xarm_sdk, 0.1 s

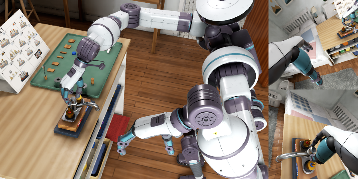R 787 257 978, 0 0 -100, 69 72 0, 17, tips 16 33 153, 28 85 154, 9 56 88. L 451 679 1229, 1 0 -100, -100 0 -1, 119, tips 21 14 152, 30 -130 154, 6 -130 154. Camera 505 1171 1927, 0 -73 -68, -100 -6 6
right.set_servo_cartesian([787.4, 256.9, 977.9, 180.0, 0.0, 136.0])
right.set_gripper_position(121)
right.move_thumb(16.4, 32.7, 152.7)
right.move_index(28.4, 84.6, 154.0)
right.move_middle(8.7, 55.6, 87.6)
left.set_servo_cartesian([450.8, 679.1, 1228.6, -179.6, -0.2, -90.0])
left.set_gripper_position(850)
left.move_thumb(21.4, 13.5, 151.9)
left.move_index(29.9, -129.6, 153.6)
left.move_middle(5.8, -130.1, 154.5)

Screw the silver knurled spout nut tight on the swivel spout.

right.set_servo_cartesian([787.6, 256.8, 977.6, 180.0, 0.0, 135.9])
right.set_gripper_position(31)
right.move_thumb(1.7, 42.5, 152.7)
right.move_index(42.7, 75.4, 154.1)
right.move_middle(8.7, 55.6, 87.7)
left.set_servo_cartesian([451.1, 679.0, 1228.5, -179.7, -0.2, -90.1])
